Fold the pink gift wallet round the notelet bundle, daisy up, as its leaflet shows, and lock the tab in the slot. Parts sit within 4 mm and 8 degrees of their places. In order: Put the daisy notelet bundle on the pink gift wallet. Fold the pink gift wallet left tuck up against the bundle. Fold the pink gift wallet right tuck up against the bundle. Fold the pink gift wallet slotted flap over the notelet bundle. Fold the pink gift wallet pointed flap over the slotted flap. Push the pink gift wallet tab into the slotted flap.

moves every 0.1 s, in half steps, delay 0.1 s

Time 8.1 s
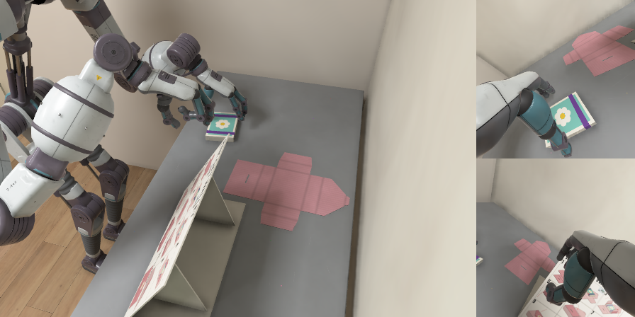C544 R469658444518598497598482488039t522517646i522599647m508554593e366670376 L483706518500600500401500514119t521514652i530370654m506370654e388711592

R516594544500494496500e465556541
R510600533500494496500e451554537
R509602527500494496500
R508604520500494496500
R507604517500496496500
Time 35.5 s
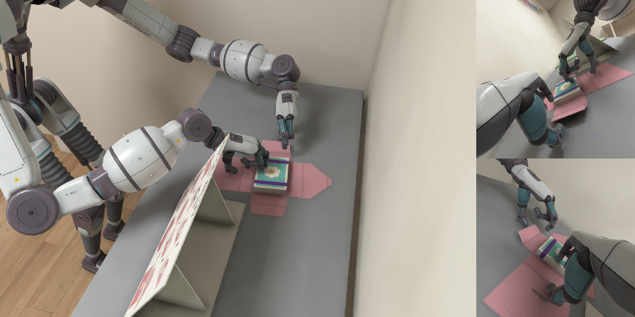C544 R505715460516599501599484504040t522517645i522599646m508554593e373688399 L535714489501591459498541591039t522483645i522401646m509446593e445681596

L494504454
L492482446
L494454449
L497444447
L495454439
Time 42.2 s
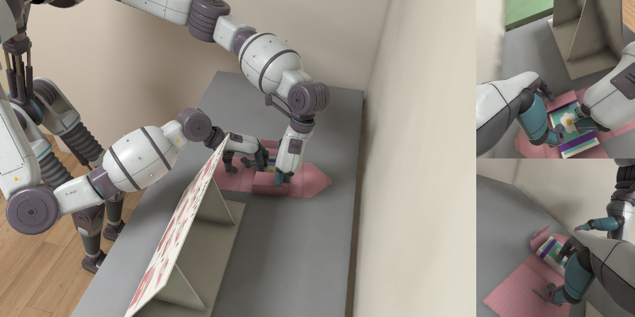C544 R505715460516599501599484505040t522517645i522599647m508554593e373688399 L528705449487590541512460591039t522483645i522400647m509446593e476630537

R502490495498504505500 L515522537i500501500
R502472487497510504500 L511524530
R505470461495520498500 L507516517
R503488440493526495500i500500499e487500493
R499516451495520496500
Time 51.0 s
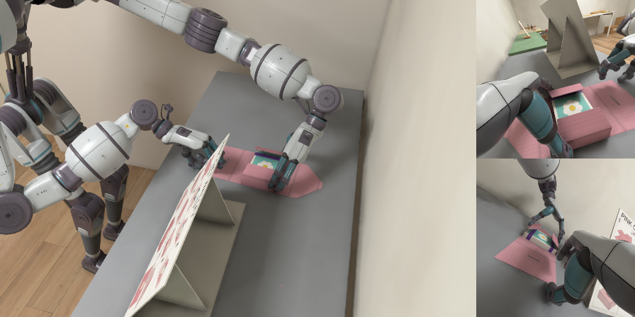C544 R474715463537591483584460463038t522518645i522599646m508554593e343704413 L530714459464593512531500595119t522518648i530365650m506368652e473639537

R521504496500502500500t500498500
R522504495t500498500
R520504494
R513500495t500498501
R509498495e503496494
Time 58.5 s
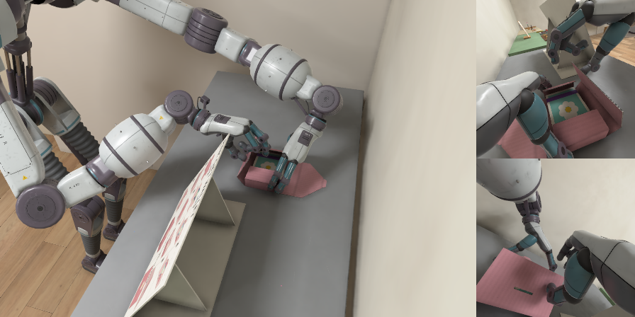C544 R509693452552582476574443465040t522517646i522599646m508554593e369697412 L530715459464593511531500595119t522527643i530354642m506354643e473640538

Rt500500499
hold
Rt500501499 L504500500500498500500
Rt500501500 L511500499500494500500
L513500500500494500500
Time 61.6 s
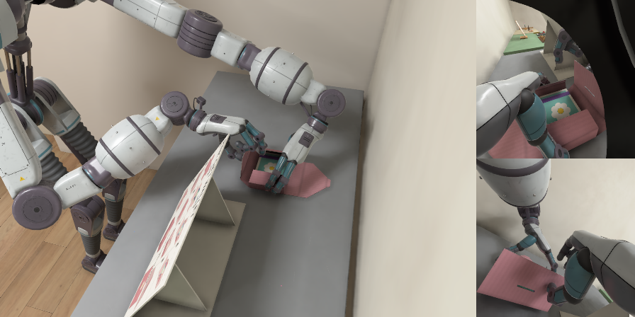C544 R507693453554581475574441467039t521517645i522599646m508554593e366698412 L528715460458590514533500594119t514523642i530342632m506343635e470634522

Lt510507494i500500501
Lt517506495
Rt500500499
Lt513501497
Lt509504496
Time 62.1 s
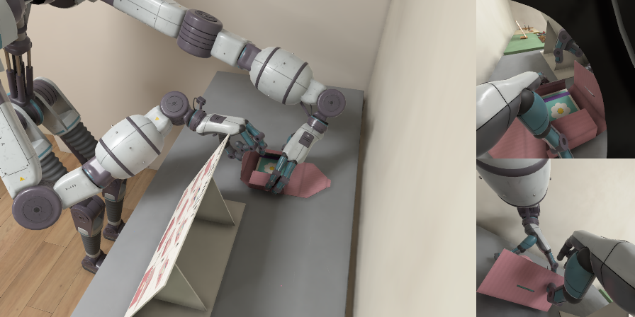C544 R507693453554581475574441467039t522517645i522599646m508554593e366698412 L528715460458590514533500594119t524530639i530342633m506341634e470634522

Rt501500500 Lt505507494
Lt501510493
L502500499t499511492
L506500499499498498500t498510492
L514500497499494494500t497508492e512506528
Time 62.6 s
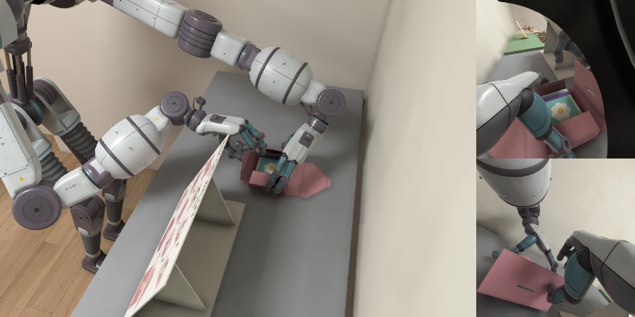C544 R507693453554581475574441467040t522517645i522599646m508554593e366698411 L528715460458590514533501594119t528538634i530342633m506341634e469634521

L522500495500490491500t496504497e521518566
L529500499498486488500t496503498e523522583
L529502499495486487500t498501499
L519496497494488489500t498500500
L507498496
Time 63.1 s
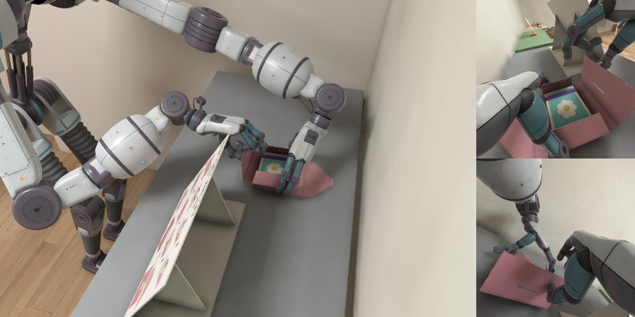C544 R507693453554581475573441467040t522517645i522599646m508554593e366698411 L535715459466593509524499597119t522543631i530342633m506341634e473637534

L502502499
Rt499500500
hold
hold
hold
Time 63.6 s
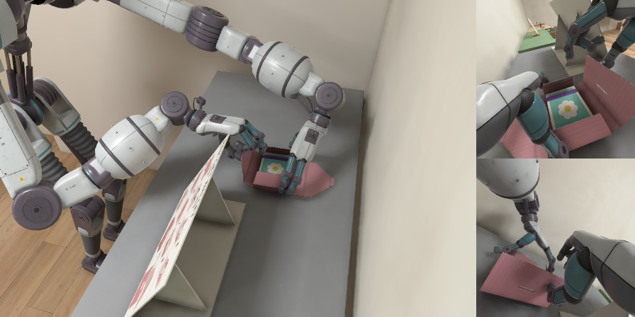C544 R507693453554581475574441467040t522517645i522599646m508554593e366698411 L535715458466594508522500598119t521543631i530342633m506341634e474638538

hold
L515500499499494498500
L528500497500490496500
L521500496
hold
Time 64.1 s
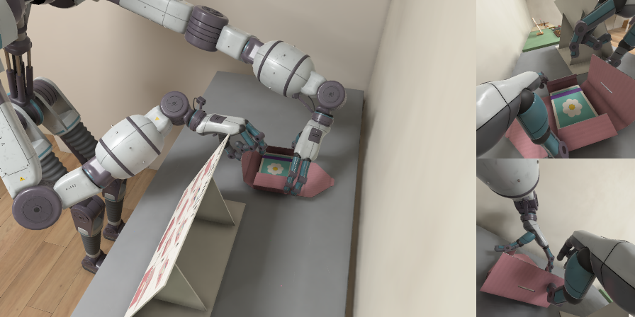C544 R507693453554581475573441467040t522517645i522599646m508554593e366698412 L539715458468594506518500598119t521543631i530342633m506341634e474637536

L502500499
hold
Rt501500500
hold
hold
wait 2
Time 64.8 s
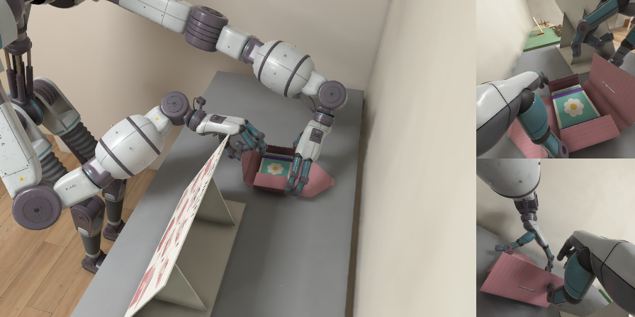C544 R507693453554581475574441467040t522517645i522599646m508554593e366698411 L539715458468595506518499598119t521543631i530342633m506341634e473637535

hold
L496504497499500503500t500496503i500505505m500504504
L493506495500502504500t500494507i500509507m500508506
Rt500500499 Lt500496506i500502501m500510509
L496502497502502504500t501502498m500511509
L498500501m500511509e487480444
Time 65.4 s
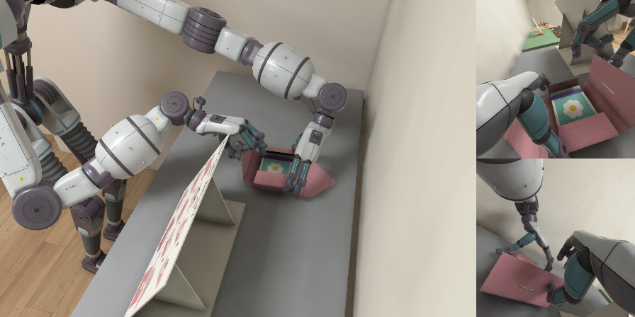C544 R507693453554581475573441467040t522517645i522599646m508554593e366698412 L538715457466594507519500598119t521539636i530346636m506350641e472636530

L498498496m500511508e492488468
Rt500500501 Lt500497502i500501501m500504503e500500500
L500500500t500493505i500503502m500498498e504504512
L501498502i500504502e505502509
L502498499t500494505i500505503m500500499e501500502
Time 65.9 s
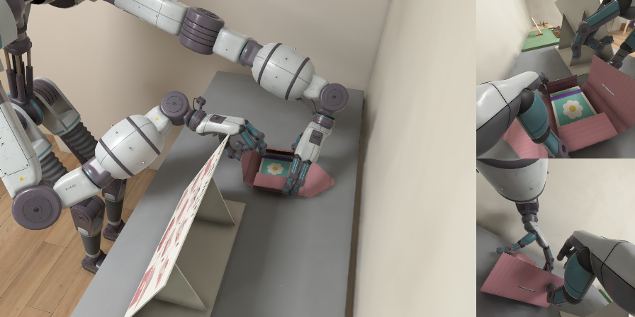C544 R507693453554581475574441467040t522516645i522599646m508554593e366698411 L538715457465593507519499598119t521538635i530346636m506359648e471633524

Le501500497
Rt500501500
hold
hold
Lt500499501
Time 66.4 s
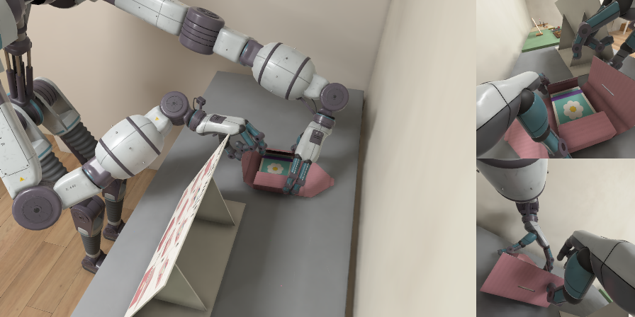C544 R507693453554581475573441467039t522517645i522599646m508554593e366698411 L538714457465593507519500598119t521534639i530349637m506359648e471633524

hold
hold
hold
hold
L500500500501500497500i500501501
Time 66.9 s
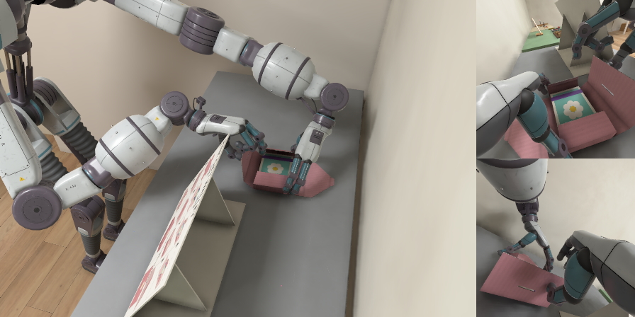C544 R507693453554581475573441467039t522517645i522599646m508554593e366698411 L538714457465593507519500598119t522533640i530349637m506359648e471633524

Rt500500499 L500500500500498496500i500500501
L497500504497498495500t500501499i500499499m500499499
L496502500498500496500t500501498i500499499
L496508497i500499498m500498499
L493516495i500498498m500498499
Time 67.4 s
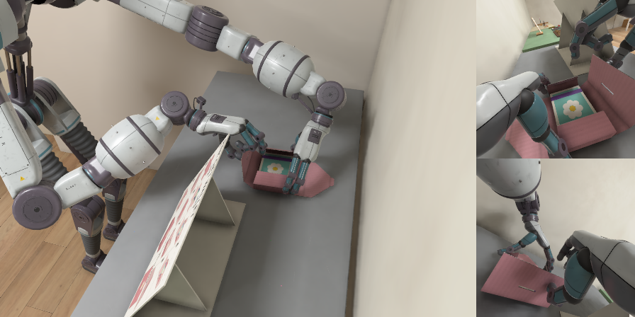C544 R507693453554581475574441467039t522517644i522599646m508554593e366698411 L538715457468595507519500598119t521535638i530347637m506359647e474637536

Rt500500501 L495518498t501505496i500495496m500494496
L497516504t500509492i500495496m500488491
L498514505t500510491i500496496m500486488
Lt500508493i500498498m500489490
Lt500505495
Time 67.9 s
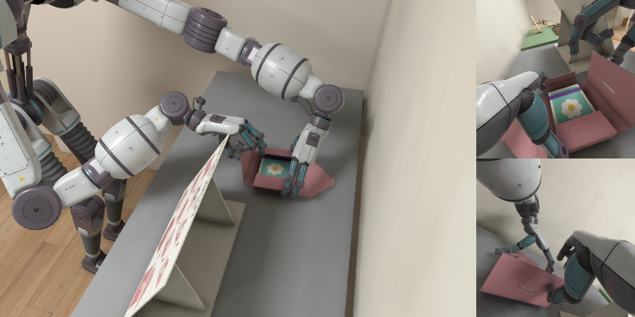C544 R506693453554581475573441467040t522517645i522599646m508554593e366698411 L537717457469595508519498598119t521545630i530342631m506345636e473638535

Li499499500
hold
L501502502505502502500
L504498507513504502500
L506496511
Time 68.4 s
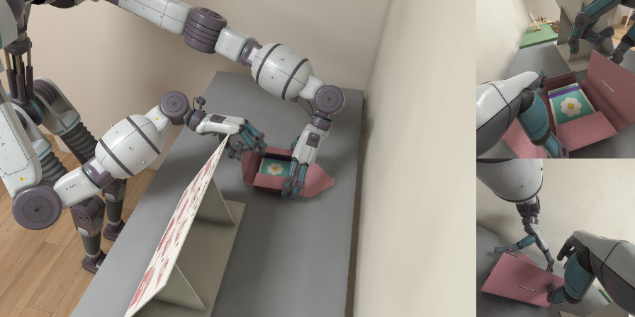C544 R507693453554581475574441467040t522517645i522599646m508554593e366698411 L537717458468594512520495598119t521545629i530340631m506341632e473637533

L507498521
Rt500501499 L506504529494498501500t501501499
L506506529490496503500t501500500
L504508521488496504500i500501500
L500508509489496501500
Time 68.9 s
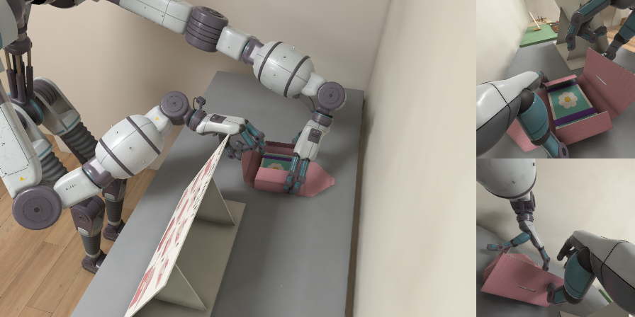C544 R507693453554581475574441467039t522517645i522599646m508554593e366698411 L538718463467594509519497598119t521545629i529340631m506341632e473638536

Rt500500501 L499506503494498501500
Lt500499501i501500500
hold
hold
hold
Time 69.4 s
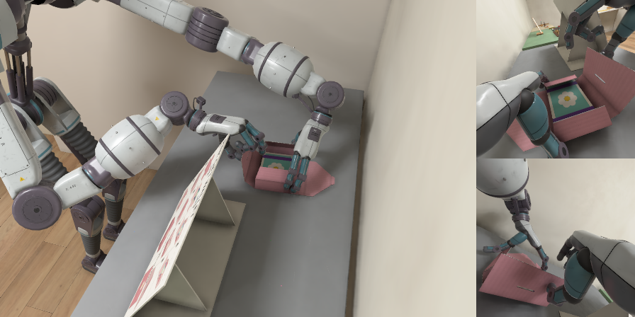C544 R507693453554581475573441467040t522517645i522599646m508554593e366698411 L538718464466594505518501598119t521545630i530340630m506341632e473640540

hold
L500496496t500496503m500503503
L501492488t500493507m500507507
Rt501500499 L501490484501498497500t500490509m500509509
L501492484t500489509i499500500m500511509
L501494488t500489508m500511509
L501492488t500495505m500511508
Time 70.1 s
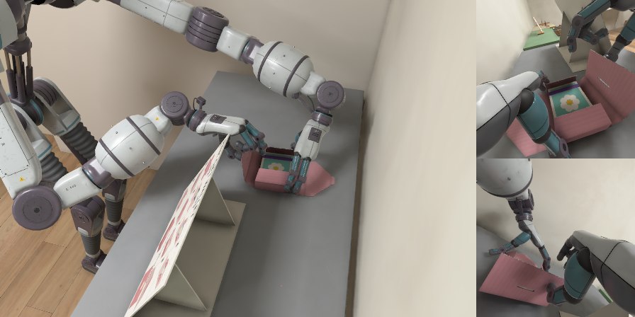C544 R507693453554581475574441467040t522517645i522599646m508554593e366698411 L539717461467594506517500599119t521535639i530340630m506350642e474639539

L499492489t500505496m500511507
L500494491t500506494i500502501m500499498
Rt499500501 L501496493501500497500t500500499i500505504m500498498
L501496493t500495503i500506504m500498498
Lt500495503
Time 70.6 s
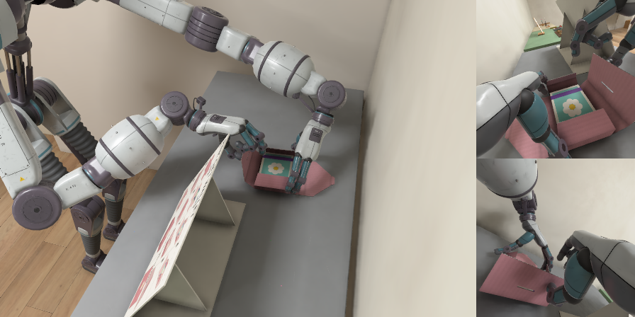C544 R507693453554581475573441467040t522517645i522599646m508554593e366698412 L539715458468594506517500599119t522535639i530342632m506359647e474638537

Lt500499501i500502502
Lt500499501i500502502m500502501
Lt500498501
Rt500501499
Li500502502m500501501
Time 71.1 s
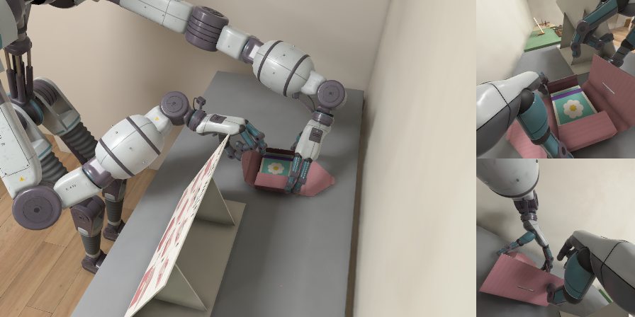C544 R507693453554581475574441467040t522516645i522599646m508554593e366698411 L539714458468595506517500599119t522530642i530346635m506361648e474638537

hold
Rt501500500 Lt500499501
Lt500498501i500502502m500501501
hold
L500502496503500501500i500503502m500502501
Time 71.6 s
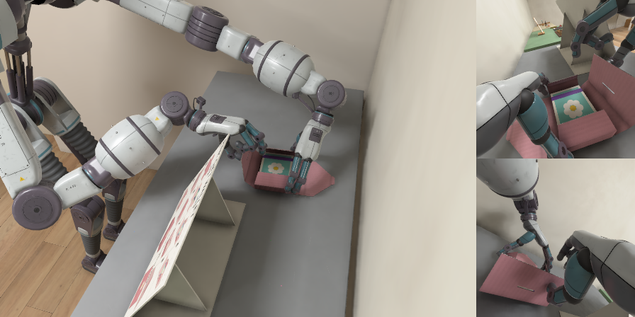C544 R507693453554581475573441467040t522517645i522599646m508554593e366698411 L539714458468595506517500599119t522528643i530347636m506362649e474638537

L499504489506502499500t500498501
L498506488508502498500i500503502
L500508491510502497500t499497501m500501501
L503504505506502499500t499496501i500503502m500502501
Rt499500500 L506500520498500501500t499495502i500503502m500502501
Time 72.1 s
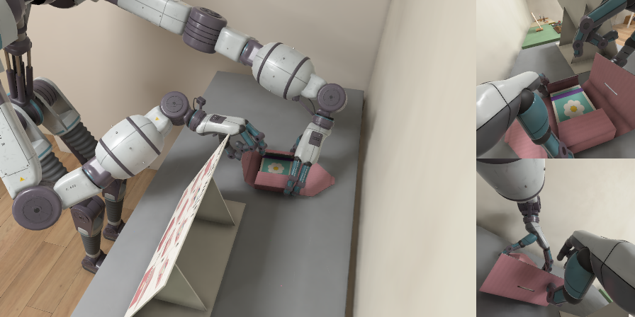C544 R507693453554581475573441467040t522517645i522599646m508554593e366698412 L539716457469594511518495598119t522526644i530349638m506364651e472636530

L507502526t500495502i500504502m500502501
L504500516t500495502i500504502m500503501
L502500504t500495502i500504502
Lt500495502i500503502m500504501
Li500503502m500504501
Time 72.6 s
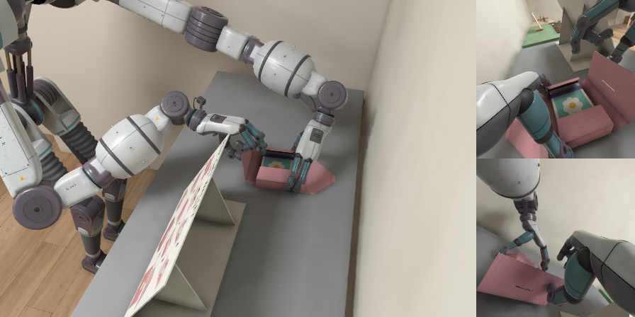C544 R507693453554581475574441467040t522517645i522599646m508554593e366698412 L540716460468594510518496598119t521520647i530354641m506366652e473637534

hold
Lt500497501m500504501
Lt500496501i500502501
Rt501500500 Li500502502m500505502
Lt500497501m500506502
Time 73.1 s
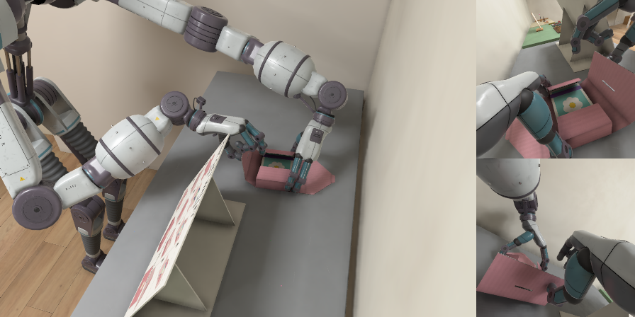C544 R507693453554581475574441467040t521517645i522599646m508554593e366698411 L540716460468594509518496598119t522517648i530357643m506367652e473636534

hold
Lt500497501i500502501m500507501
L500500500500500500500t500497501
L500498500500498500500
Rt500500501 L500496500500496500500t499497501i500502501m500507502
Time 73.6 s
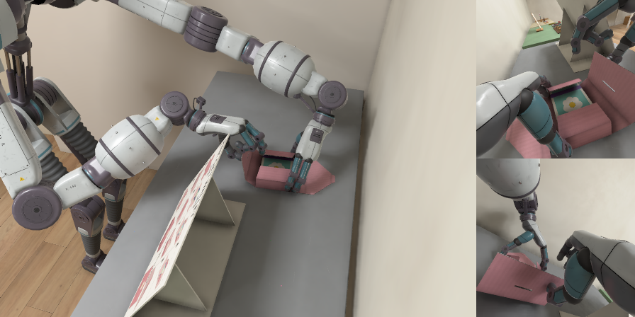C544 R507693453554581475574441467040t522517645i522599646m508554593e366698411 L540716460468594509518497598119t522515649i530358644m506368653e473637534

hold
R498500501 L497498499498500501500t499496501
R494500501500502500500t500501500 L493500499498502501500t499495501i500502501m500507501
R488500504500506500500 L486500498500506500500
R483500507500508500500t500501499 L478500500500508500500m500508501e505504527
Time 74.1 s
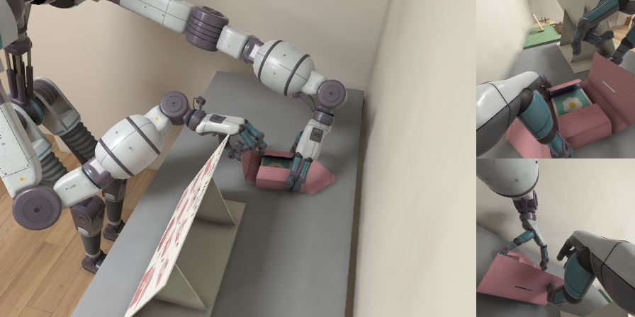C544 R506693453553581475573441466040t522516646i522599646m508554593e366698412 L539715460468594508517497599119t521515649i530359645m506369654e474638537

R480500508500510500500 L473500500500508500500
R478500509500510500500 L473498500498510501500
R478500509500510500500 L473500500498510501500
R480500508500510500500e498508514 L472498499498508501500
R482502505498508501500t500499500 L478500500500508500500
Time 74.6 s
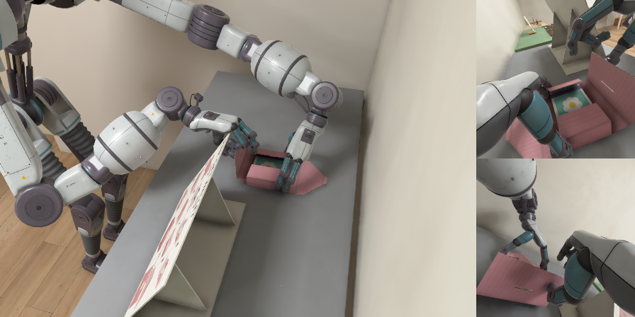C544 R501693455552581471570441460039t522517645i522599646m508554593e364701417 L533715460469595511525497597119t522515649i529358645m505369654e474640544

R488502504498506501500 L485500501
R494500501 L490498498498504501500
hold
hold
hold
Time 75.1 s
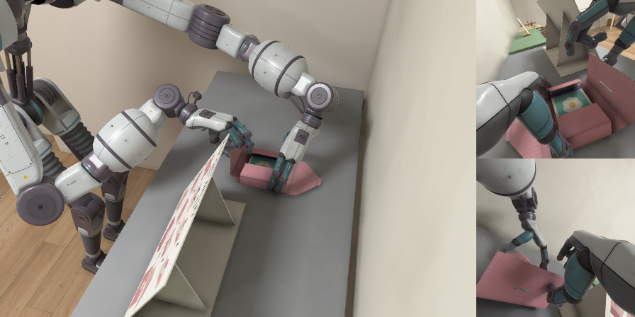C544 R498693455550581469569441457040t522516645i522599646m508554593e364702418 L529715460470595512530497595119t522515649i529358645m505369654e475641547

L500502500496496502500t499498501i500501501m500504501
L499502498492494502500t501500500i500500501m499500500
L500504500490494503500t500500499i500499499m500499499
Rt501501501 L502508504488496504500t500500499m500497499
L502510504488498504500t500501499i500499498
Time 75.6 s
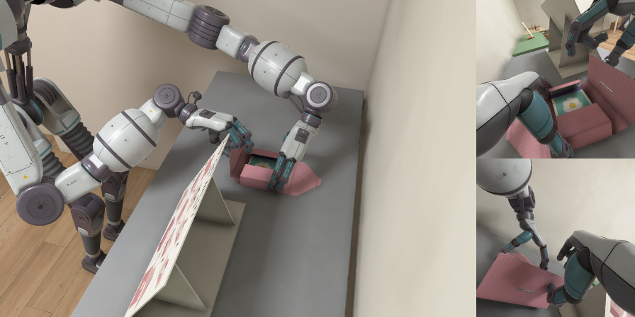C544 R498693456550581469569441457040t522516645i522599646m508554593e364702418 L529715459468595507526502596119t522516649i529357645m505369654e474642549

L502510504488498504500i500498498m500498499
R500500500 L500506504t499502499i500497498m500497499
L501506506i500497498m500498499
Lt499501499
Rt500500499
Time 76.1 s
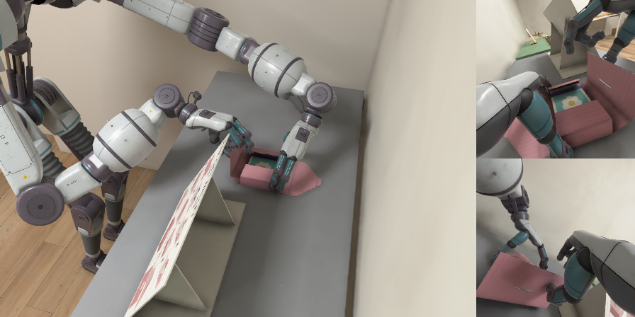C544 R498693456550581469569441457039t522517646i522599646m508554593e364702418 L529717460466594501525508596119t522520647i530353641m505365653e473645551

Li500501500
L501500502
hold
Rt499500500 Li499502500
Li499502501
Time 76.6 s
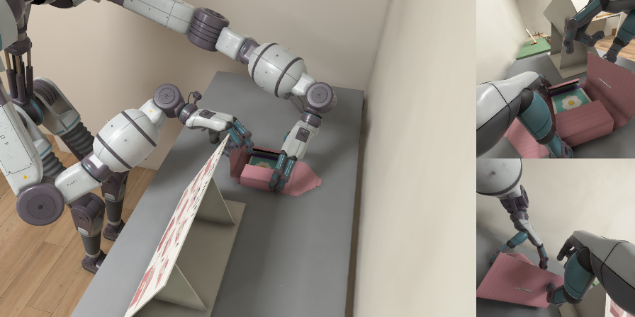C544 R498693456550581469569441457039t522517645i522599646m508554593e364702418 L529717461466594501525508596119t522520646i530353641m505365653e473645551

hold
Li500501501
Lt499499500
Lt499499501i501502501
hold
Rt501500500 L501500502t500498501
L502500504
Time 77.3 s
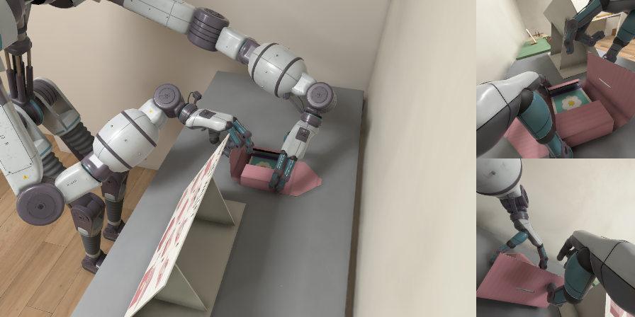C544 R498693456550581469569441457040t522517645i522599646m508554593e364702418 L529717461466594501525508596119t521520647i529354641m505365653e473645551

L503502505502498499500
L501502506i500501501
L501502506
hold
hold
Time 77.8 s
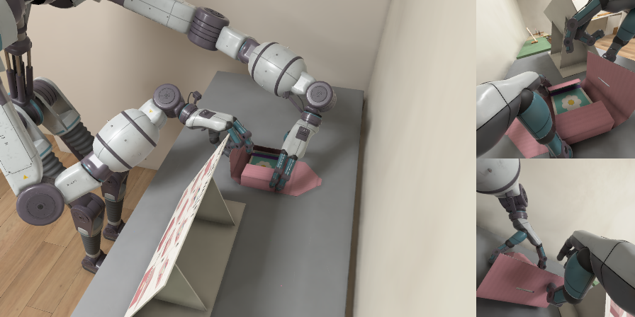C544 R498693456550581469569441457040t522517645i522599646m508554593e364702418 L530717462467594501524507597119t521518647i530353641m505365653e473645553

hold
L502500504i500503501
R503500501 L503500505t501500500
R513500495500494500500 Li500503502
R526500489501486502500t499500501
R544500480502478504500
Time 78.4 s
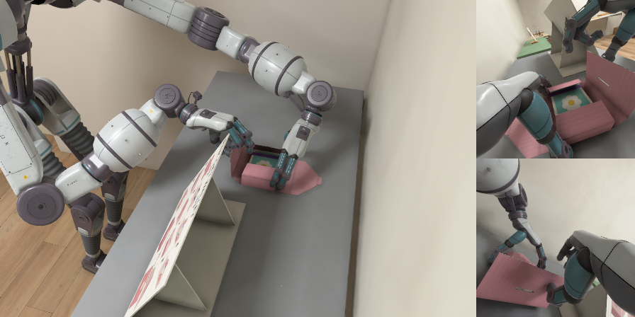C544 R499693455550581469569441458040t522517645i522599646m508554593e364702418 L530717463467594501524508597119t522518647i530355642m505365653e474645553

R554500474504472503500e514464441 L500502500t500501500i499502501
R542500481503478501500t500501500
R521500489502488499500
Li500501500
hold
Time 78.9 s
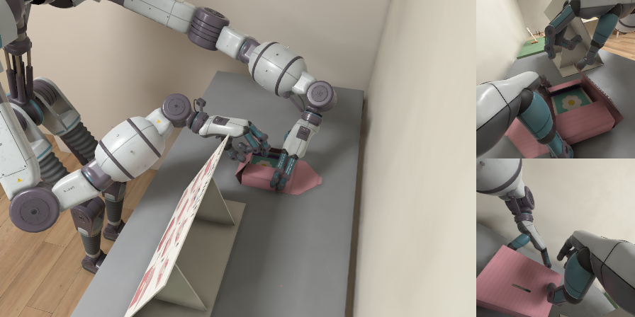C544 R509694452553582479577443470040t522517646i522599646m508554593e367696408 L530717462467594501524508597119t522519647i529355642m505365653e473645553

Rt500501499 Lt499500500
hold
Rt500500499 L500498500502500499500t499500499i501500499m500499499
L499496498506500499500t503507495i501494495m500493495
L498494496510500497500t499510495i501489492m501489492
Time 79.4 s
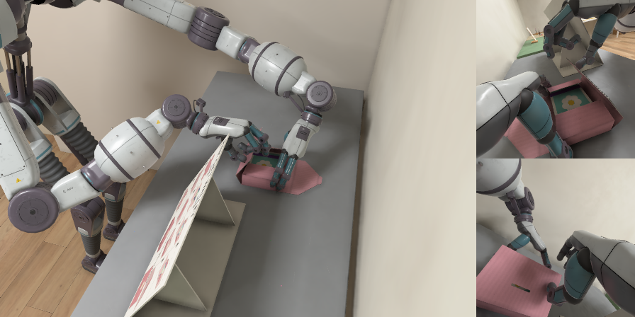C544 R509693452553582480577443471039t522517645i522599646m508554593e367696407 L530717463467594502524507597119t521519647i529355642m505365652e474645553

L496492493512500496500i501488491m501489492
L497492495512500496500t499505498i500495496
Lt500503499i500499500
Rt500500501 L500498500i500500501
Li500504504
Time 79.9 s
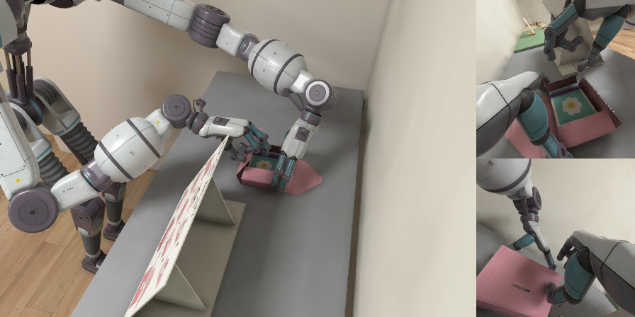C544 R509693452553582480577443471039t522517644i522599646m508554593e367696407 L530715462469595510524498597119t521531642i530343633m506352643e474643552

L500500500502500499500t500497501i500501500m500502500
Rt501500500 Lt500493503i500503501m500503501
Lt500491504i500503501m500503501
Lt501497502i500501501m500501501
hold
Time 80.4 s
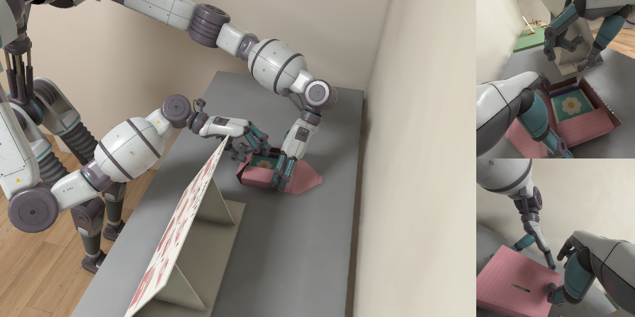C544 R509693452553582480577443471040t522517645i522599646m508554593e367696407 L530715462469595511524497597119t521527644i530346635m506355644e475642552

Lt500501500
Lt500498500i500501500
Lt500497501m500501500
Lt500496501i500503501m500502500
Lt500496502i500503502m500502501
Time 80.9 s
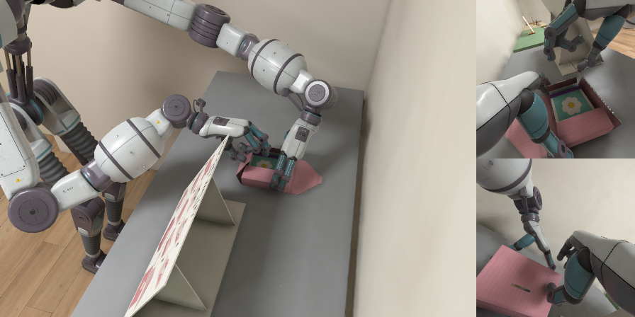C544 R509693452553582480577443471040t522517645i522599646m508554593e367696407 L530715462469595510524497597119t522525645i530346635m506355644e475643552

Lt500496502m500502501
hold
hold
Li500501501
hold
